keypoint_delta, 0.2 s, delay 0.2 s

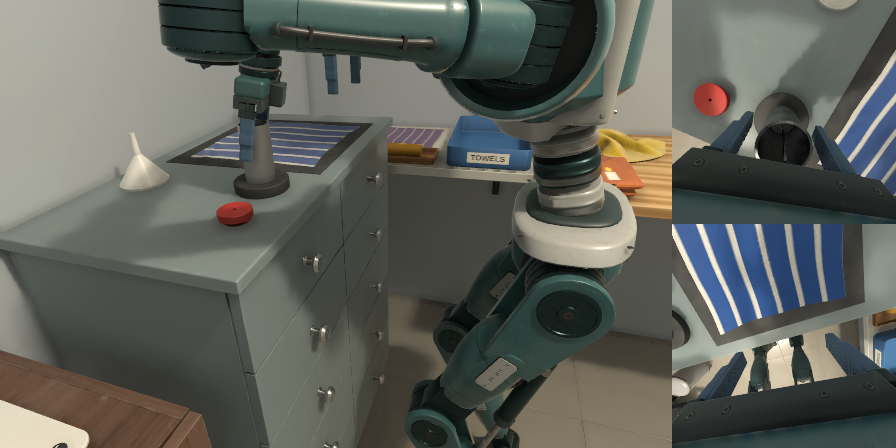R 9 163 955, 0 100 0, 42 0 91, 110. L -157 220 728, -21 98 1, 10 1 99, 82. Base. Camera 1251, -3 47 88, 100 6 0

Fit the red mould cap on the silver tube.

R500500500 L506439500500500500500500500
